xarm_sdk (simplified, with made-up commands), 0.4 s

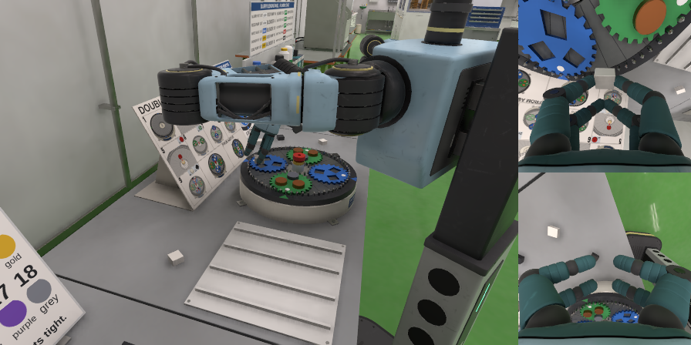R 383 -310 155, 0 0 -100, -99 -12 0, 19, tips 19 -17 109, 19 18 109, -19 17 109, -19 -17 109. L 397 154 128, 23 26 -94, -73 69 1, 20, tips 19 18 130, 19 -18 131, -19 -6 127, -19 5 127. Base. Camera -222 680 503, 66 -58 -47, -65 -76 3
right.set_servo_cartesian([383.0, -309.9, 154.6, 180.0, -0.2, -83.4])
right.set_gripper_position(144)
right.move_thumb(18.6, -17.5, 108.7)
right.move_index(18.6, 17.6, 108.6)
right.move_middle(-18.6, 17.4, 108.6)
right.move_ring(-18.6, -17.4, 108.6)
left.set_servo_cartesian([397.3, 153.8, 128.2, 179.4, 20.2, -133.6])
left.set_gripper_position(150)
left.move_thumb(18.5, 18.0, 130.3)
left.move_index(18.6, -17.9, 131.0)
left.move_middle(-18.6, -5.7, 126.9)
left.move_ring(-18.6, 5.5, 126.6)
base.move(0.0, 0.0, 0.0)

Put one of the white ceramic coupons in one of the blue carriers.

right.set_servo_cartesian([382.8, -310.5, 154.5, 180.0, -0.1, -83.4])
right.set_gripper_position(146)
right.move_thumb(18.6, -17.6, 108.8)
right.move_index(18.6, 17.9, 108.7)
right.move_middle(-18.6, 17.3, 108.7)
right.move_ring(-18.6, -17.7, 108.8)
left.set_servo_cartesian([410.8, 71.7, 111.9, 179.9, 20.1, -147.7])
left.set_gripper_position(40)
left.move_thumb(18.5, 0.4, 123.3)
left.move_index(18.6, 8.1, 119.0)
left.move_middle(-18.6, 6.2, 120.8)
left.move_ring(-18.6, -6.3, 120.6)
base.move(0.1, 0.1, 0.0)
